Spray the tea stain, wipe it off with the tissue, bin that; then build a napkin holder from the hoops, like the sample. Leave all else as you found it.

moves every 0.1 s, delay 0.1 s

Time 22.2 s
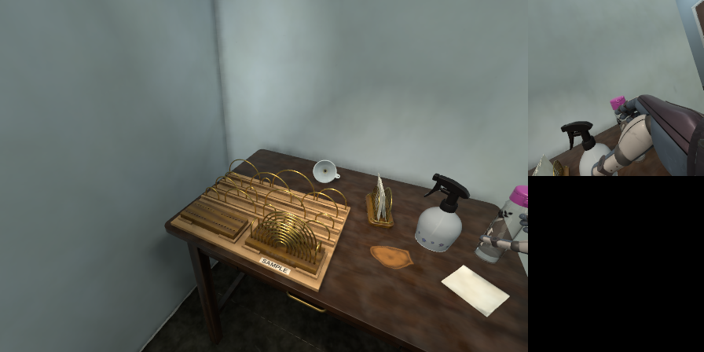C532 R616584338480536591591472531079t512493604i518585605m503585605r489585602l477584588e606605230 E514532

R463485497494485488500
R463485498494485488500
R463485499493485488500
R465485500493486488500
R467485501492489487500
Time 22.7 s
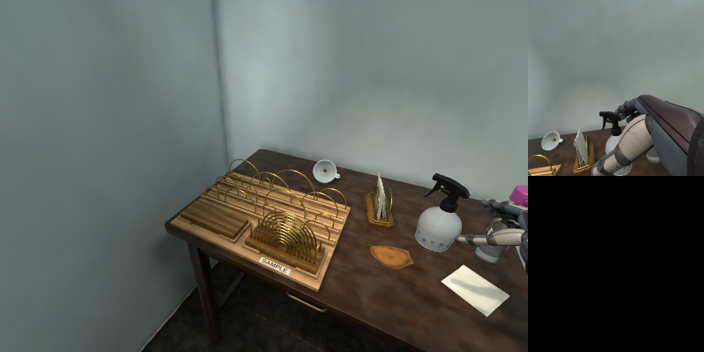C532 R597577337467551579572459557079t512493604i518585605m503585605r489585602l477584588e614592229 E514532

R469486502491492486500
R469486503490494484500
R469486505490494484500
R469485506491494484500
R470485506491494484500
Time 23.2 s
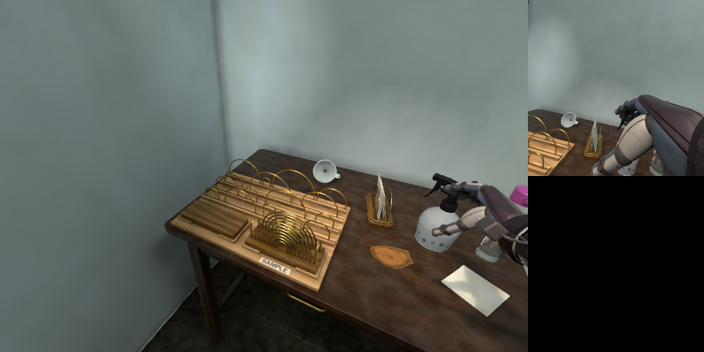C532 R582571337474571565552453572079t512493604i518585605m503585605r489585602l477584588e615584241 E514532

R469485506490493484500e494477537
R469485507490493485500e495468534
R469485507491494485500e496458530
R469486507491494484500e495445525
R469485506491494484500
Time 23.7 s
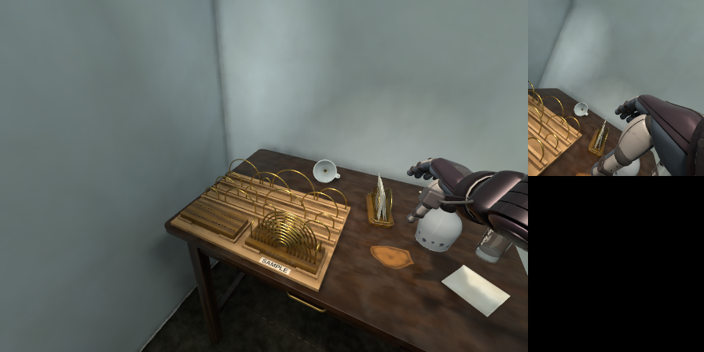C532 R567564340490586550530455584079t512493604i518585605m503585605r489585602l477584588e612571259 E514532

R470486505491494485500e489438517
R475489505492495487500e487447513
R482490504494497490500e487459509
R488493502496498494500e491475505
R493496500498499497500e495486502
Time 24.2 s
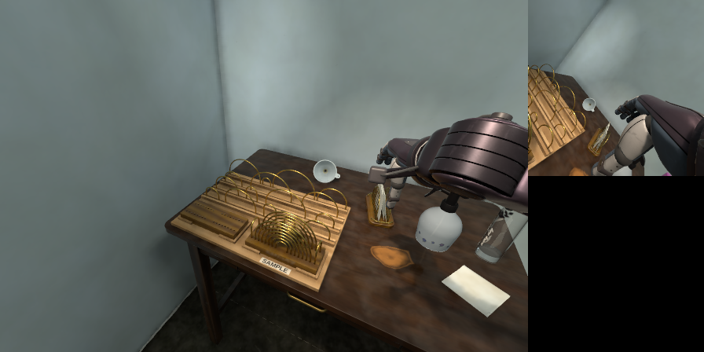C532 R555559343507592537513462592079t512493604i518585605m503585605r489585602l477584588e606544268 E514532

Re498494500
hold
R498500500
hold
hold
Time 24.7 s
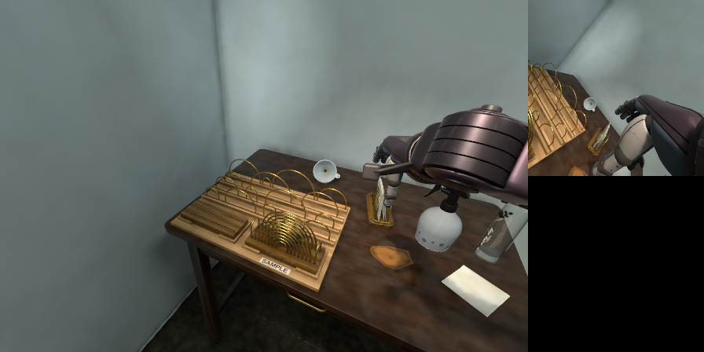C532 R554558343508593536512463592079t512493604i518585605m503585605r489585602l477584588e604540269 E514532

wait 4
B502502495
B509509482
R499500500 B519519464
B528527449
B532530442
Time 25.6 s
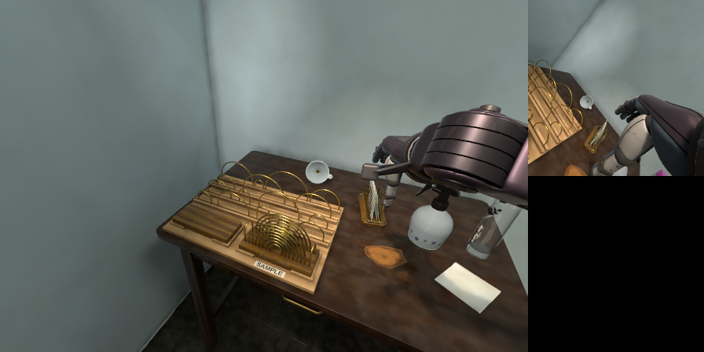C532 R554558343508593537512462592079t512493604i518585605m503585605r489585602l477584588e603540270 E514532

B533530440
B529526447
B521520460
B511511479
hold
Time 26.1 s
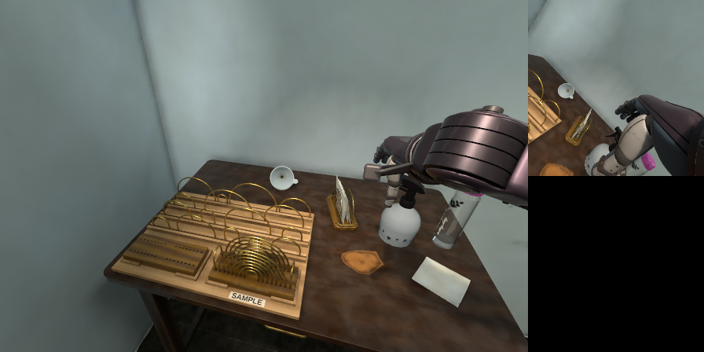C532 R555559342508593536512463592079t512493604i518585605m503585605r489585602l477584588e605540268 E514532

hold
hold
hold
hold
hold
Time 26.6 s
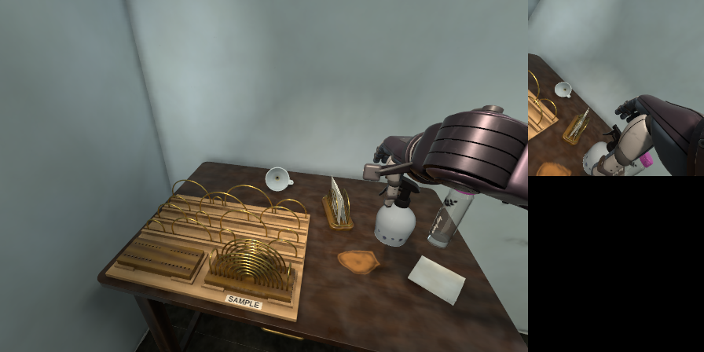C532 R554558343508593537512463592079t512493604i518585605m503585605r489585602l477584588e604540269 E514532

hold
hold
E489506
E464519
E434535
E414546
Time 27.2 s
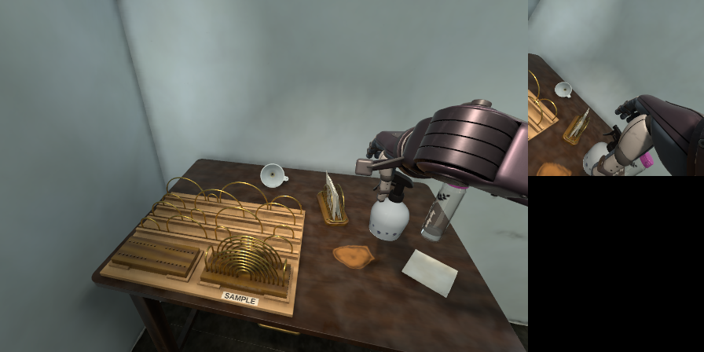C533 R549558345506593537508463592079t512493604i518585605m503585605r489585602l477584588e603540273 E511533

E414547
E436535
hold
hold
hold
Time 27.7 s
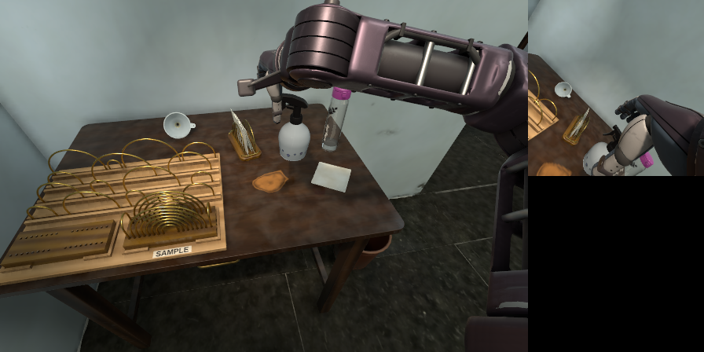C545 R504554355492593537473463589079t512493604i518585605m503585605r489585602l477584588e579536309 E489545

hold
hold
hold
R500502501503501504500e505500497
R501505502506502508500e510500494
R503507504509503512500e514503492
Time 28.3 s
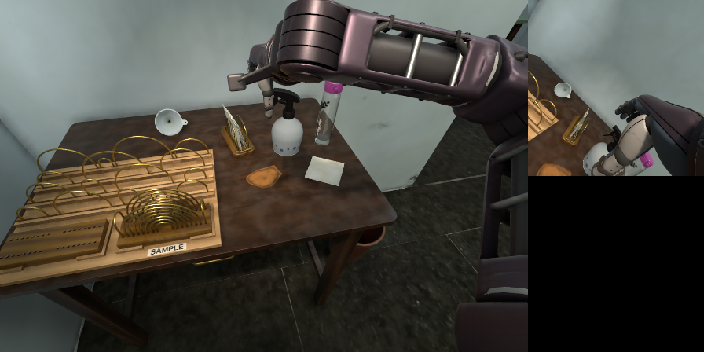C545 R501554356490592538473461588079t512493604i518585605m503585605r489585602l477584588e579536310 E488546

R504509505510503514500e515510493
R504510506511503515500e514520496
R504511506511504516500e511525498
R503511506512504516500e510525498
R503511506512504516500
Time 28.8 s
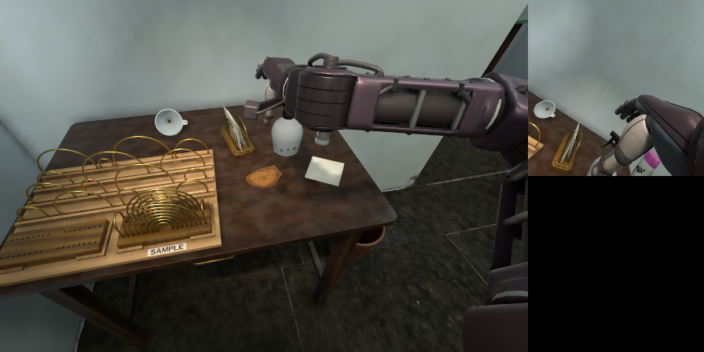C545 R503558359472579554490442581079t512493604i518585605m503585605r489585602l477584588e585542307 E488546

R503511506512503515500
R503511507511504515500
R503511507511504516500
R503511507512504516500
R503511507512504515500
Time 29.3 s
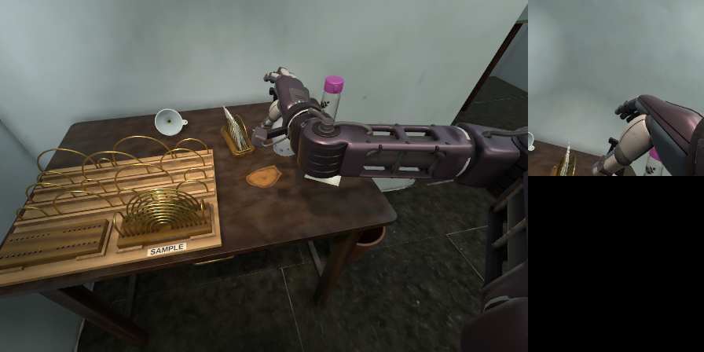C545 R504563364456557570514427567079t512493604i518585605m503585605r489585602l477584588e587556307 E488546

R503512506512504515500
R502511507512504516500e494536498
R502511507512504516500e491542496
R502511507510505516500e488541496
R502511507509506515500e484537497
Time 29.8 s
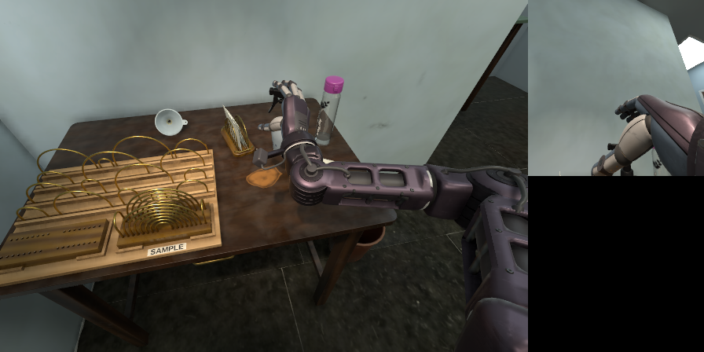C545 R506568368450528582539423550079t512493604i518585605m503585605r489585602l477584588e584573306 E488546

R501510507505509515500e479537497
R501510507501511515500e474536497
R500510506499513515500e469541494
R500509507499513515500e464544489
R501509507498513515500e460543486
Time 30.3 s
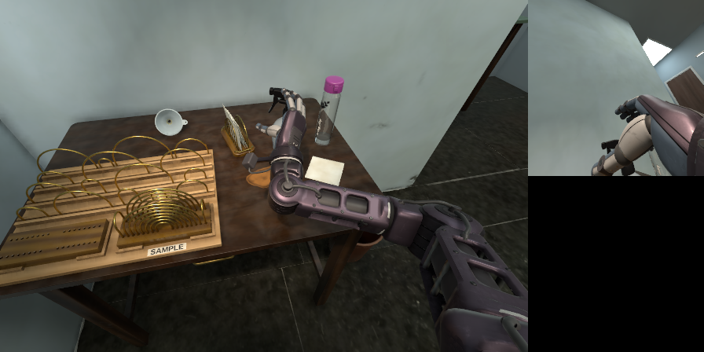C545 R507573372459509591566434536079t512493604i518585605m503585605r489585602l477584588e573592304 E488546

R502510507498513515500e457538485
R501510507499514515500e455532486
R501509507499514515500e453525487
R500509507498513515500e453518488
R500509507498513515500e453513489
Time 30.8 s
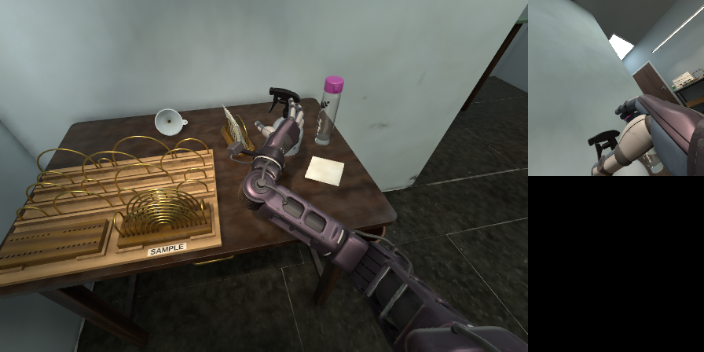C545 R509578377480504598588456520079t512493604i518585605m503585605r489585602l477584588e551610297 E488546

R500509507499513515500e453508491
R501509507499513515500e454503492
R501508507499513515500e455497494
R500508508498513515500e455492496
R500507508498513515500e456487498
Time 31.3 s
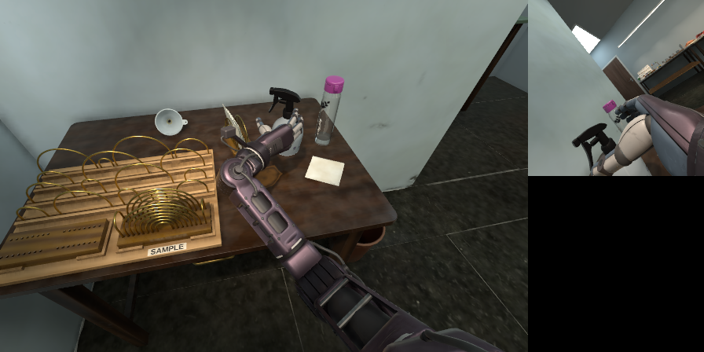C545 R511583381502505600598482499079t512493604i518585605m503585605r489585602l477584588e528614292 E488546

R500507509499512514500e461483501
R501505511499508509500
R502504514
R503502512
R502500507
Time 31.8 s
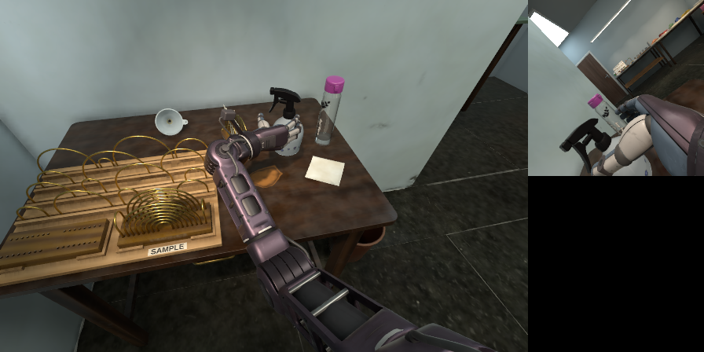C545 R512587387517509598599500483079t512493604i518585605m503585605r489585602l477584588e513606294 E488546

R500499502
hold
hold
hold
R502500509e506493510
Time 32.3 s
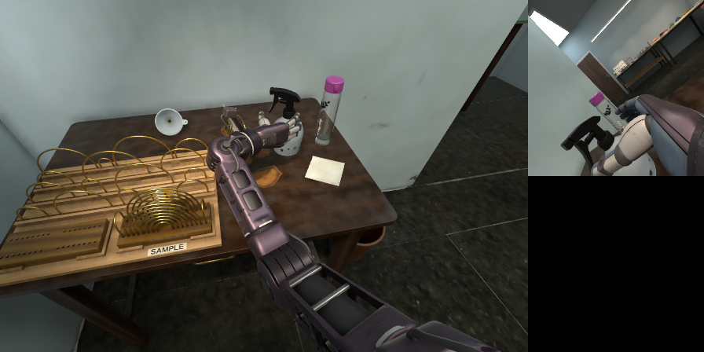C545 R512587389517509598599500483079t512493604i518585605m503585605r489585602l477584588e513605295 E488546

R504500520e510484519
R506501526e509479522
R505501525e507477521
R503500521e504478516
R503500516e502481513
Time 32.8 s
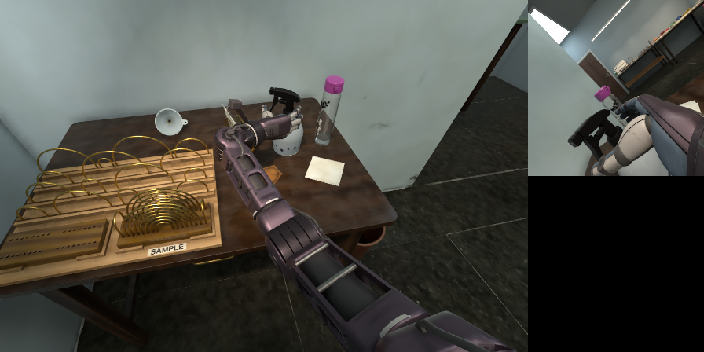C545 R514588399517509598599500483079t512493604i518585605m503585605r489585602l477584588e516597303 E488546

R502500509e502489508
R501499504e503494505
hold
hold
hold
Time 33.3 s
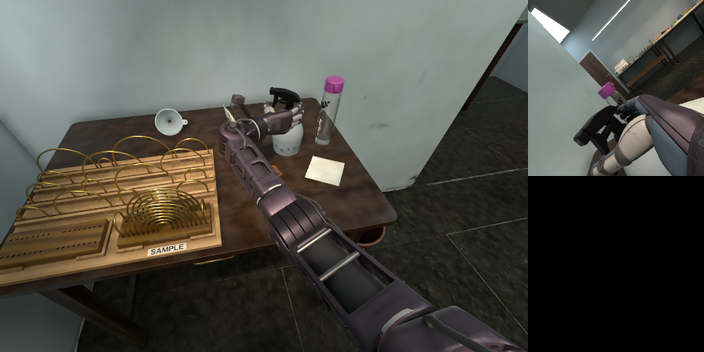C545 R515588403517509598599500483079t512493604i518585605m503585605r489585602l477584588e517591307 E488546

Rt500507500i500494500m500495500r500494500l500496502
R499500499501500500500
Rt500506500r500494500l500496502
R499499499t500506500i500495500m500495500r500494500l500496502
Rt500507500i500495500m500495500r500494500l500496502
Ri500494500m500495500r500499500l500496502
Rt500501500i500495500m500495500l500495501
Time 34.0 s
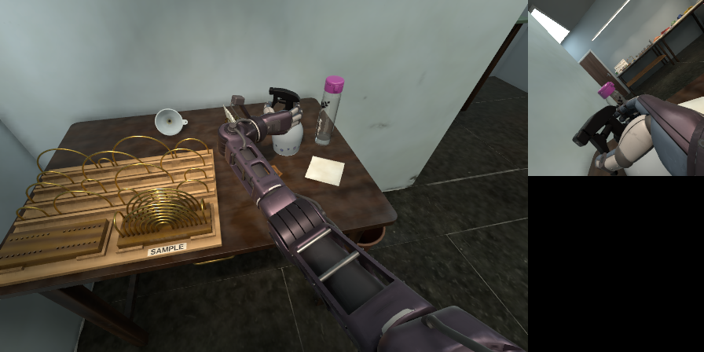C545 R515588403517508598599500483061t512503604i518576605m504578605r489577602l477578591e517591307 E488546

Ri500495500m500495500l500495500
Ri500495500m500495500l500495500
Ri500499500m500495500l500495500
Rm500495500l500494500
Ri500501500m500495499l500495500
